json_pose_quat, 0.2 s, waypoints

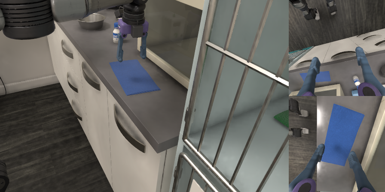R 680 -114 991, 1 10 -100, 99 -14 0, 68. L 437 151 1077, 0 0 -100, 0 100 0, 100. Camera 350 -750 1322, 43 70 -57, 87 -49 5
{"right": {"position": [0.680, -0.114, 0.991], "rotation": [0.032, -0.754, -0.655, -0.036], "gripper": 0.068}, "left": {"position": [0.437, 0.151, 1.077], "rotation": [0.000, -0.001, 1.000, 0.000], "gripper": 0.100}}

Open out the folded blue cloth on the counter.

{"right": {"position": [0.689, -0.113, 0.929], "rotation": [0.090, -0.748, -0.650, -0.102]}, "left": {"position": [0.438, 0.150, 1.077]}}
